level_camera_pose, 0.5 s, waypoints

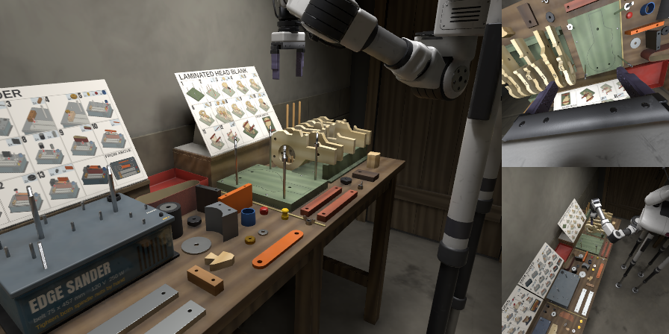R 114 80 1098, 0 100 0, -67 0 -74, 110. Base. Camera 1248, -1 33 94, 100 2 0
R528520524500600500433500426110 B500500500

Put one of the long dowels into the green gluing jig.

B510468500
